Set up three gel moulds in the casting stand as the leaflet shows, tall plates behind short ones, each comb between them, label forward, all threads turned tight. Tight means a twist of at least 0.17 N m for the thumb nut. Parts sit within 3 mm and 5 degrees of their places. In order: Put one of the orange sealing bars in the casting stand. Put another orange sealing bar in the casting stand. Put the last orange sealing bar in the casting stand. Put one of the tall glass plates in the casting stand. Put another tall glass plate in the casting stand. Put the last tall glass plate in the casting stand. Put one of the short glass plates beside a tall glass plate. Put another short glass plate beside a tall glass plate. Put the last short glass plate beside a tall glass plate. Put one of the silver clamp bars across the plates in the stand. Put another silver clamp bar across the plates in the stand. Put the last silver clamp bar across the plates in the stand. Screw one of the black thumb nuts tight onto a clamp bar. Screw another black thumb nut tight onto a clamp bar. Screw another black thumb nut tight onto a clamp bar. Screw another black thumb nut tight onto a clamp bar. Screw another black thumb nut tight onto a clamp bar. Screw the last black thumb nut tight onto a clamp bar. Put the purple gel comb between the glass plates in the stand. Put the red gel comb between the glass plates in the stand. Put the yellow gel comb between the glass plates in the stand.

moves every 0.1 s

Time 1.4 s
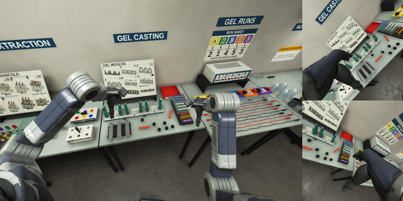C545 R559624347500600500507500600096t515488623i521606624m504606625r487607622l472604602e563631270 L460608346500600500493500400096t515512623i521394624m504394625r487393622l472396602e399598287 E504545

R500499499 L500499499
hold
Li501500500r500511501l500502501
Li502500500m501500500r500542494l502524507
R501500498 Li502500500m502500500r502563467l506554496
Lr503549448l507560468
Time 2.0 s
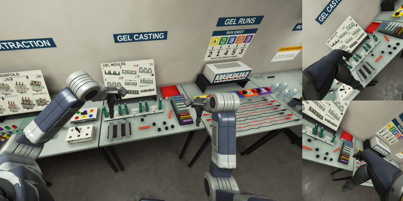C545 R559624347500600500507500600096t515488623i521606624m504606625r487607622l472604602e563631270 L460608346501600500493500400096t515512623i523395624m505394625r487425619l473412608e399598287 E504545

Ll505537455
Ll501510466
hold
Lr500500498l500498495
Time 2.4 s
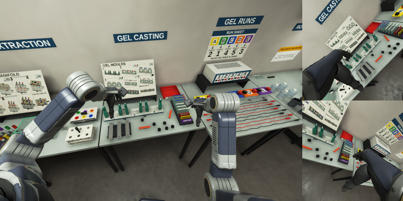C545 R559624346500600500507500600096t515488623i521606624m504606625r487607622l472604602e563631270 L460608346500600500493500400096t515512623i523394624m506394625r490460570l478462563e399598287 E504545

R501499500 Lr500499496l501499497
R502496501501500500500
R503492502503500501500e506498504 Lr500500498l500500499
R505487504504499501500e511496505 Lr500500499
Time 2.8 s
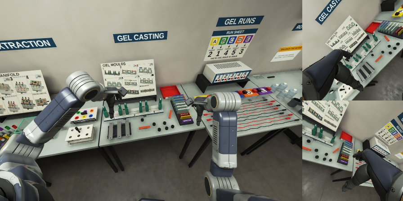C545 R560622347499600502507498600096t515488623i521606624m504606625r487607622l472604602e564630271 L460608346501600500493500400096t515512623i523394624m506394625r490460567l479461560e399598287 E504545

R508483506505499501500e515494507
R510479507507499501500e519492507
R512477507507498501500e524491507 L501500498
R515474506507498501500e528489506
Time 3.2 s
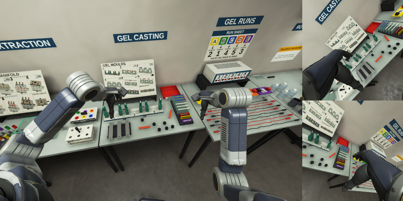C545 R564614351498599511505489599096t515488623i521606624m504606625r487607622l472604602e572627274 L460608346501600500493500400096t515512623i523394624m506394625r490460566l479461560e399598287 E504545

R518474504507498500500e532487504
R520475501507498499500e536486500
R521478498505498499500e539484496
R522481495504498499500e541482492
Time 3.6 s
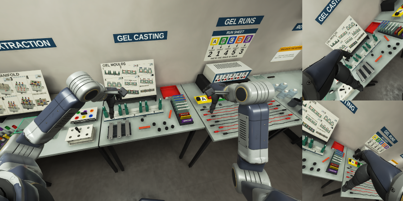C545 R572603353499598520502480598096t515488623i521606624m504606625r487607622l472604602e588621274 L460608346501600500493500400096t515512623i523394624m506394625r490460566l479461560e399598287 E504545

R524486491502498498500e541481486
R525491487500499498500e540480481
R524496484498500498500e538479477 L500499499
R524501481496500498500e535478473
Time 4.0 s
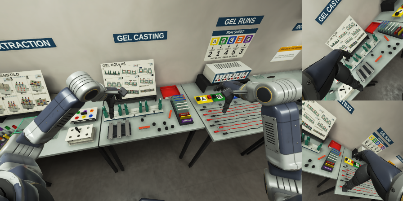C545 R583599348502598520499480598096t515488623i521606624m504606625r487607622l472604602e606612266 L460608346501600500493500400096t515512623i523394624m506394625r490460566l479461560e399598287 E504545

R524504478494501499500e532478470
R523507476493502500500e528479469
R521510476493503501500e522481470
R518510477493503501500e518483471
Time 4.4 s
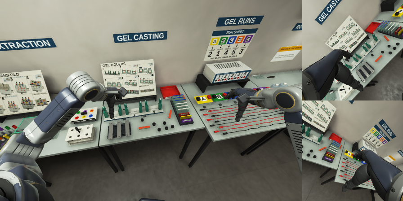C545 R593603338502599511502489599096t515488623i521606624m504606625r487607622l472604602e618603252 L460608346500600500493500400096t515512623i523394624m506394625r490460566l479461560e399598287 E504545

R516510479494503501500e514484474
R513509481494503502500e510487478
R509507484495502502500e507490483
R506505488497501501500e504492488
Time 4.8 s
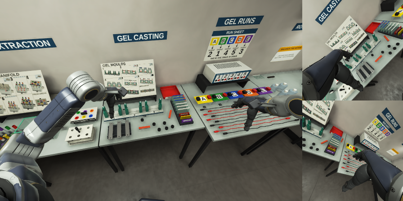C545 R599607330500600502506498600096t515488623i521606624m504606625r487607622l472604602e623597241 L460608346500600500493500400096t515512623i523394624m506394625r490460566l479461560e399598287 E504545

R503502493498501500500
R501500497
hold
hold
hold
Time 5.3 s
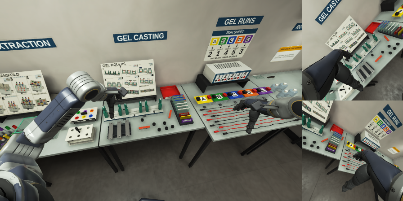C545 R600608328500600500507500600096t515488623i521606624m504606625r487607622l472604602e623596240 L460608346500600500493500400096t515512623i523394624m506394625r490460566l479461560e399598287 E504545

hold
hold
R499499498
hold
R499499498
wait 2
L508500504500508500500t500495501i500508501m500505500
L517501510500518500500t500488501i500515501m500512500
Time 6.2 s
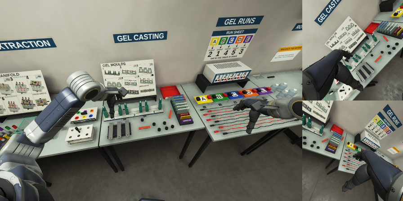C545 R600607328500600500507500600096t515488623i521606624m504606625r487607622l472604602e623596240 L462608347500600500488500401096t515511623i523397625m506395625r490460566l479461560e400598288 E504545

L522501514500525500500t500488501i501514500m500512500
L523501515500529500500t500487500i501511500m500512500
L523501515500531500500t500488500i500512500m500512500
L523501514501532499500t500487500i500513500m500512500e508493513
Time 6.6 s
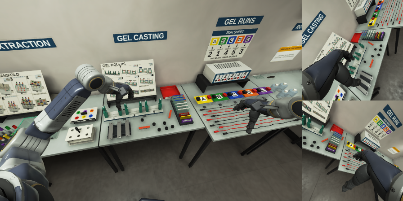C545 R600608328500600500507500600096t515488623i521606624m504606625r487607622l472604602e623596239 L472609354500600499448499415066t515494624i524415625m506412625r490460566l479461560e403596292 E504545

L522500513501531499500t500488500i500512500m500512500
L522500513501531500500t500489500i500512500m500512500
L523501514500532500500t500490500i500505500m500512500
L523501515500531500500t500491500i500505500m500505500
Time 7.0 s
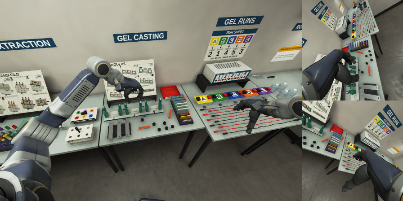C545 R600607328500600500507500600096t515488623i521606624m504606625r487607622l472604602e623596240 L482609361500600499414499449036t515480624i524430625m506427625r490460566l479461560e410592301 E504545

L522500514501526499500t500497500i500503500m500505500
L519500511501521499500t500497500i500503500m500504500
L510500506501512500500t500497499m500503499
Lt501488497i499506498m500505498r500500498l500500498
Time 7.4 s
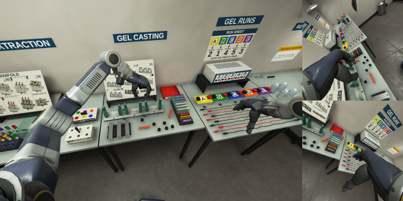C545 R600608328500600500507500600096t515488623i521606624m504606625r487607622l472604602e623596239 L490610366500600500403500477027t515475624i524433625m506433625r490460566l479461560e419588308 E504545

L498499498t500498500i500502500m500501500r500500499l501500500
Lt500494499i500503499m500503499r500500498l500500499
L499500499t499505501i500497501m501498501r500500501l500500501
hold
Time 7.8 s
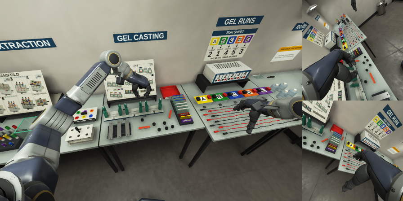C545 R600607328500600500507500600096t515488623i521606624m504606625r487607622l472604602e623596239 L490610366500600500403500477018t515469623i524436625m506435624r490460565l479461559e419588308 E504545

L499500499i500497501m500498501
hold
hold
hold
B504497499
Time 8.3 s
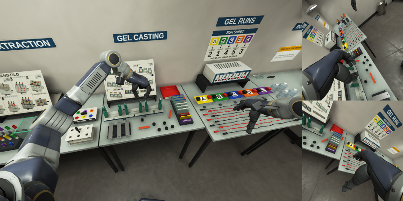C545 R600607328500600500507500600096t515488623i521606624m504606625r487607622l472604602e623596239 L490610366500600500403500477025t515473624i523433626m506433625r490460566l479461560e419588308 E504545

L499500499 B511492498
B519486496
B526480494
L504501502 B532475492
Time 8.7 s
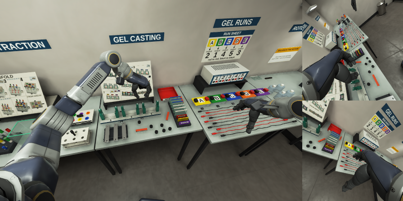C545 R600607329501600500507500600096t515488623i521606624m504606625r487607622l472604602e626596243 L490610367500600501403501477025t515473624i523433626m506433625r490460566l479461560e422588312 E504545

B538471491
B543467490
B548464489
B550461488
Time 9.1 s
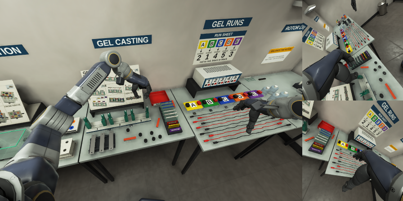C545 R600607328500600500507500600096t515488623i521606624m504606625r487607622l472604602e624596240 L490610366500600501403500477025t515473624i523433626m506433625r490460566l479461560e419588309 E504545

B552460488
B553459488
B554459488
B552460488
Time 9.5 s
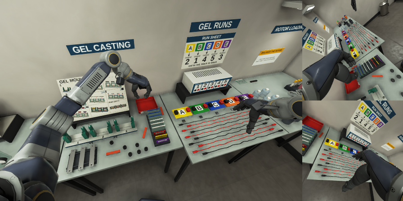C545 R600608328500600500507500600096t515488623i521606624m504606625r487607622l472604602e623596239 L490610366500600500403500477025t515473624i523433626m506433625r490460566l479461560e419588308 E504545

B550462488
B546464489
B542468490
B537472491
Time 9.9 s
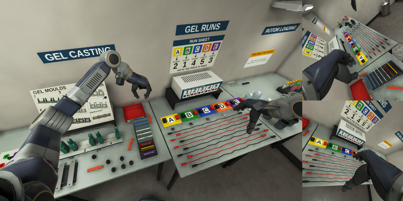C545 R600608327500600500507500600096t515488623i521606624m504606625r487607622l472604602e622596238 L489610365500600500403500477025t515473624i523433626m506433625r490460566l479461560e418588307 E504545

B531476493
B525481495
B517487496
B510493497
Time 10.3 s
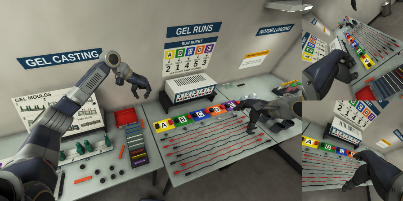C545 R599608327500600500507500600096t515488623i521606624m504606625r487607622l472604602e623596238 L489610365500600500403500477025t515473624i523433626m506433625r490460566l479461560e418588307 E504545

hold
hold
hold
hold
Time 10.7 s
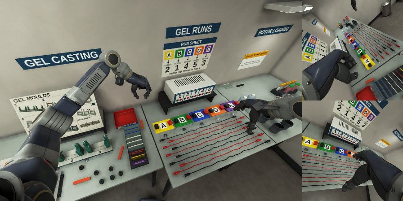C545 R600607328500600500507500600096t515488623i521606624m504606625r487607622l472604602e624596239 L489610366500600501403500477025t515473624i523433626m506433625r490460566l479461560e419588308 E504545

hold
hold
R500502499 L500502499
R499506498e500507501 L498506498e500507500
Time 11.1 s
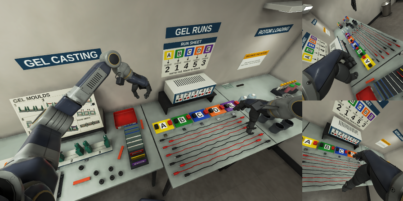C545 R600608328500600500507500600096t515488623i521606624m504606625r487607622l472604602e623597239 L490610366500600500403500477025t515473624i523433626m506433625r490460566l479461560e418588308 E504545

R498511497e501513502 L498512497e501514501
R498517498e501518502 L499517498e501519501
R499522500e500522501 L499522499e501521500
R500526500e498525500 L499527500e501524499
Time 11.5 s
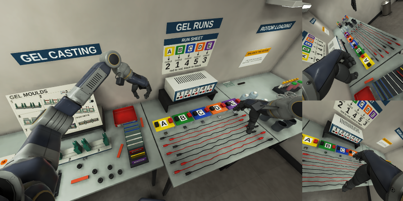C545 R600608328500600500507500600096t515488623i521606624m504606625r487607622l472604602e623597239 L490610366500600500403500477025t515473624i523433626m506433625r490460566l479461560e419588308 E504545

R500523499e499523500 L499524499e501522500
R499521498e499521501 L499521499e501521500
R499518498e500519501 L499518499e501519501
R499518499e500519502 L499518498e501519501
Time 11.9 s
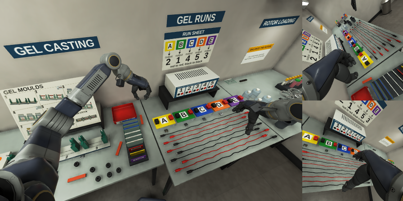C545 R600609328500600500507500600096t515488623i521606624m504606625r487607622l472604602e622598239 L489612366500600500403500477025t515473624i523433626m506433625r490460566l479461560e419589307 E504545

R499518499e501518502 L500518498e501519501
R499519499e501519502 L500519499e501519501
R500519499e500520502 L499519499e501520501
R499519499e500520502 L499519499e501520501
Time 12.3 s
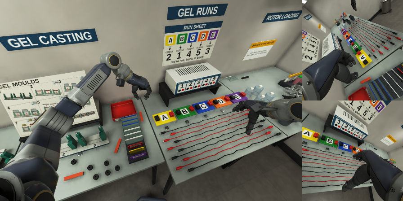C545 R600609328500600500507500600096t515488623i521606624m504606625r487607622l472604602e623597239 L490612366500600500403500477025t515473624i523433626m506433625r490460566l479461560e419589308 E504545

R499520499e500521501 L499520499e501520501
R499520499e500521501 L499520499e501520501
R499519499e500520501 L499520499e501520501
R499518499e500519502 L499519499e501520501
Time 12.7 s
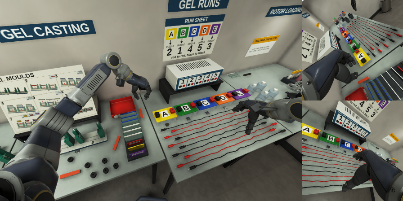C545 R600609328500600500507500600096t515488623i521606624m504606625r487607622l472604602e623598239 L489612366500600500403500477025t515473624i523433626m506433625r490460566l479461560e419589308 E504545

R499518499e500519502 L499519499e501519501
R500516499e501517502 L500516499e501518501
R500512499e503514503 L500511499e501515502
R499506499 L499505499
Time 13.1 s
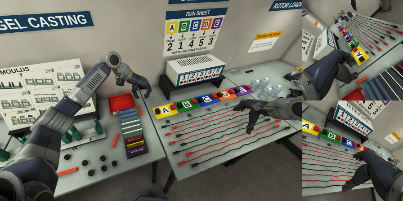C545 R600608328500600500507500600096t515488623i521606624m504606625r487607622l472604602e623596239 L490610366500600500403500477025t515473624i523433626m506433625r490460566l479461560e419588308 E504545

hold
hold
L499501498
hold
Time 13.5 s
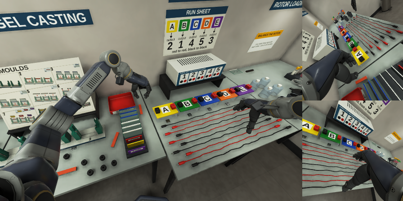C545 R600607328500600500507500600096t515488623i521606624m504606625r487607622l472604602e623596240 L490610366500600500403500477025t515473624i523433626m506433625r490460566l479461560e419588308 E504545

hold
E510501
E535504
E568508
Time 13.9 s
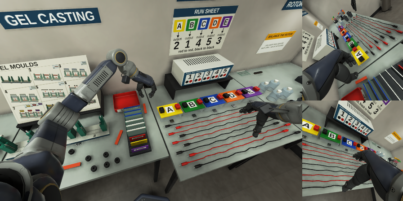C546 R607607320500600500515500599096t515488623i521606624m504606625r487607622l472604602e624596230 L501610367500600500401500485025t515473624i523433626m506433625r490460566l479461560e425588315 E509545

E594511
E603512
R499499499 E591510
E562507
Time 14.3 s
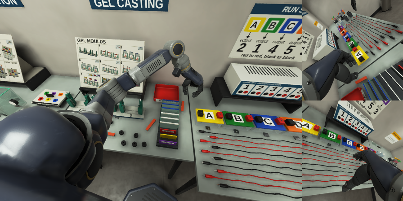C549 R635606270500600500554500584096t515488623i521606624m504606625r487607622l472604602e613595181 L556609356500600500404500526025t515473624i523433626m506433625r490460566l479461560e466587339 E533548

hold
hold
hold
hold
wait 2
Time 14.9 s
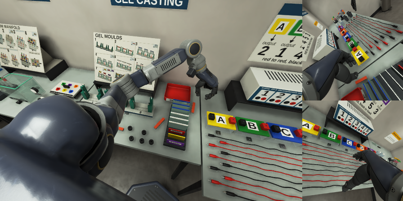C549 R637606261500600500560500580096t515488623i521606624m504606625r487607622l472604602e609595174 L565609352500600500406500533025t515473624i523433626m506433625r490460566l479461560e474587342 E537549

L500510504
L502522510
L505534517
L506543521
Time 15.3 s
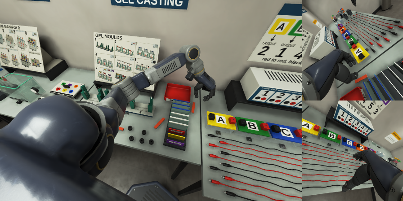C549 R637606261500600500560500580096t515488623i521606624m504606625r487607622l472604602e609595174 L567618357500600500406500533025t515473624i523433626m506433625r490460566l479461560e476590340 E537549

L505548521
L504547518e510510494
L501539512500500500500e508507495
L499529505e505508495
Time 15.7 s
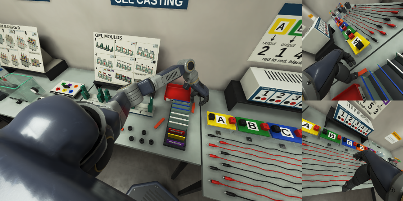C549 R637606261500600500560500580096t515488623i521606624m504606625r487607622l472604602e609595173 L568638364500600500406500534025t515473624i523433626m506433625r490460566l479461560e480595337 E537549

L499515501e502505497
hold
hold
hold
hold
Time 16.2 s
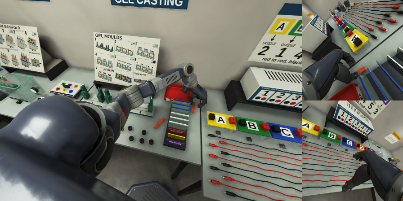C549 R637606261500600500560500580096t515488623i521606624m504606625r487607622l472604602e609595174 L568642365500600500406500533025t515473624i523433626m506433625r490460566l479461560e480596337 E537549

hold
L498498499
hold
hold
L499499500
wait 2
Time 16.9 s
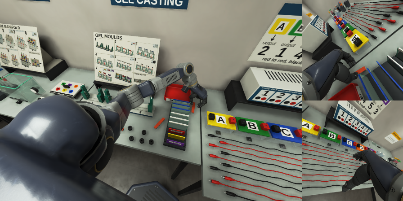C549 R637606261500600500560500580096t515488623i521606624m504606625r487607622l472604602e609595174 L568641365500600500406500533025t515473624i523433626m506433625r490460566l479461560e480596337 E537549

hold
Le497491505
Le495485508
Le496484508
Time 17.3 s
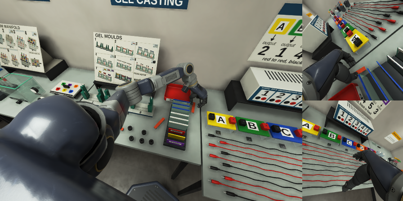C549 R637606261500600500560500580096t515488623i521606624m504606625r487607622l472604602e609595174 L568641365500600500406500533025t515473624i523433626m506433625r490460566l479461560e478593339 E537549

Le497486506
hold
hold
L498509500500500499500
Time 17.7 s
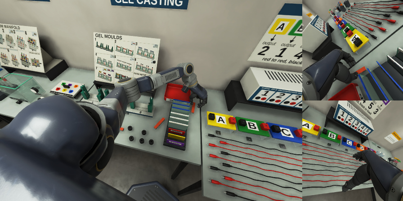C549 R637606261500600500560500580096t515488623i521606624m504606625r487607622l472604602e609595174 L568642365500600500406500534025t515473624i523433626m506433625r490460566l479461560e477589340 E537549

L498518501
L498521501
L499520500t500497501i500505500m500504500e504505497
L499516499t500496501i500506500m500505500
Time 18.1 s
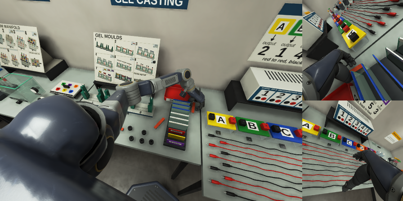C549 R637606261500600500560500580096t515488623i521606624m504606625r487607622l472604602e609595173 L568651365500600500406500533022t515472624i524436626m506435625r490460566l479461560e478593339 E537549

L499510500t500495500i500506500m500505500
L499505499t500494500i500506500m500505500
Lt500494500i500506500m500505500
Lt501500500i500501500m500505500
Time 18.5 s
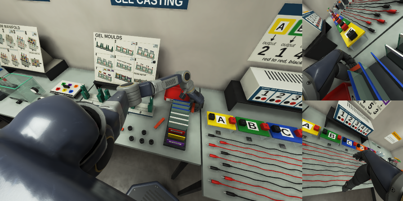C549 R637606261500600500560500580096t515488623i521606624m504606625r487607622l472604602e609595174 L568653365500600500406500533013t515469625i524441626m506440626r490460566l479461560e479594338 E537549

Lt501493498i499504499m500502499l500500499
Lt501487495i499506497m500504497r500500497l500500497
Lt502481494i499509497m500505497l501500497
Lt502483495m500506497r500500497
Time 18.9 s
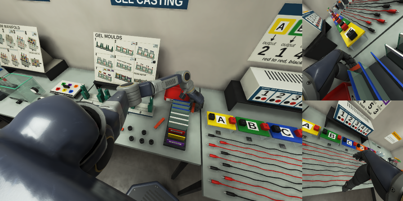C549 R637606261500600500560500580096t515488623i521606624m504606625r487607622l472604602e609595174 L568653365500600500406500533011t515467624i524441626m507440625r490460563l479461557e479594338 E537549

Li498509497m499508497r500500497l501499498
Lt501488497i498507498m499506498r500500498l500500498
L499499500t500496499i499502499m500502499r500500501l500501500
Lt500501500i500499500m501499500l500501502
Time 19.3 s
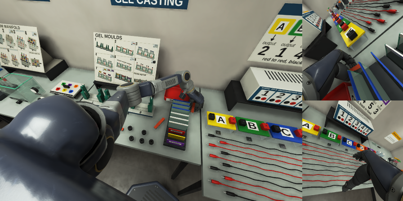C549 R637606261500600500560500580096t515488623i521606624m504606625r487607622l472604602e609595174 L568653366500600500406500533013t514468625i524441626m506440625r491460562l479461556e479594338 E537549

Lt500502500i501498500m500497500
L499498499t500503500i500497500m500496500
Lt500504500i500496500m500496500
Lt500505500i500492500m500494500r500500501l500500501
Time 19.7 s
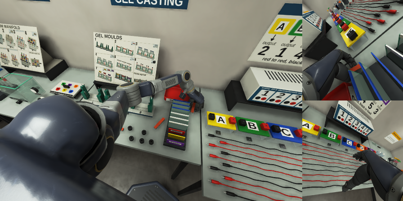C549 R637606261500600500560500580096t515488623i521606624m504606625r487607622l472604602e609595174 L568653365500600500406500533021t514472625i524437626m507436625r490460563l479461557e478594338 E537549

Lt501503500m500496500r500500502
Li500497500l500500502
Lr500500502
Lt501502500
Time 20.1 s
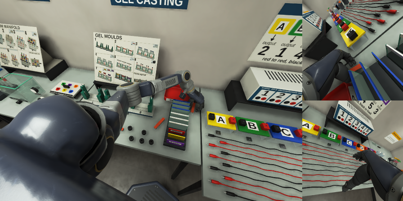C549 R637606261500600500560500580096t515488623i521606624m504606625r487607622l472604602e609595173 L568653365500600500406500533026t514473625i524432626m507432625r490460566l479461559e478594338 E537549

hold
hold
Lt501502500
hold
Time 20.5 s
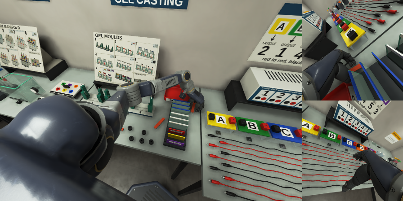C549 R637606261500600500560500580096t515488623i521606624m504606625r487607622l472604602e609595173 L568653365500600500406500533027t514474624i524432626m507432625r491460566l479461559e479594338 E537549

hold
L499498500t502501500
hold
L499496499
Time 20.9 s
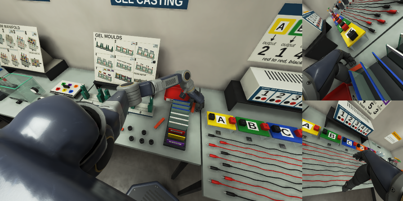C549 R637606260500600500560500580096t515488623i521606624m504606625r487607622l472604602e609595173 L568652366500600500406500533027t515475624i524432626m507432625r491460566l479461559e479594338 E537549

L498488499t501501500
L498480499
L499476499
L499477499t499499500
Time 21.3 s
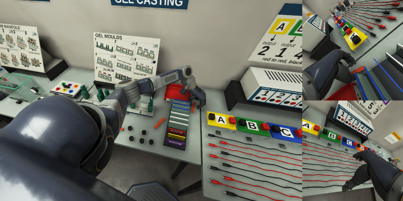C549 R637606261500600500560500580096t515488623i521606624m504606625r487607622l472604602e609595174 L568644365500600500406500533028t516475624i524432626m507432625r491460566l479461559e477591340 E537549

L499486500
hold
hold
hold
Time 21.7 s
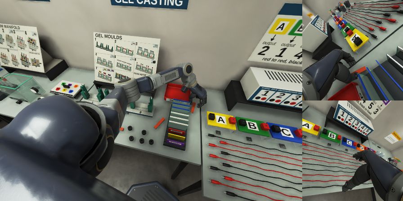C549 R637606261500600500560500580096t515488623i521606624m504606625r487607622l472604602e609595174 L568642365500600500406500533027t515474624i524432626m507432625r491460566l479461559e477590340 E537549

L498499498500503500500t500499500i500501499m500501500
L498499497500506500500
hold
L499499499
